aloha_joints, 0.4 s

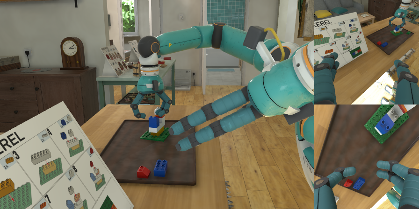R joints 62 105 -37 108 -78 85 11, 430 -443 123, 0 -1 -100, -97 -25 1, 42, tips 0 -31 129, 12 29 130, -12 29 131. L joints 68 58 -2 139 -95 83 -70, 426 86 281, 42 -70 -58, -86 -51 -2, 126, tips 0 75 145, 12 -74 147, -12 -74 147. Torso joints 396. Base. Camera 590 458 423, -19 -94 -27, -98 20 -3
[1.183, 1.016, -0.032, 2.424, -1.666, 1.445, -1.228, 1.00, 0.000, 0.075, 0.145, 0.012, -0.074, 0.147, -0.012, -0.074, 0.147, 1.077, 1.836, -0.647, 1.886, -1.354, 1.476, 0.196, 0.33, 0.000, -0.031, 0.129, 0.012, 0.029, 0.130, -0.012, 0.029, 0.131, 0.396, 0.000, 0.000, 0.000]

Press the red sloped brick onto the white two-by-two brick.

[1.179, 1.015, -0.032, 2.424, -1.667, 1.443, -1.230, 1.00, 0.000, 0.075, 0.145, 0.012, -0.074, 0.147, -0.012, -0.074, 0.147, 1.238, 1.643, -0.719, 1.913, -1.458, 1.577, 0.083, 0.34, 0.000, -0.031, 0.129, 0.012, 0.029, 0.130, -0.012, 0.029, 0.131, 0.396, 0.000, 0.000, 0.000]
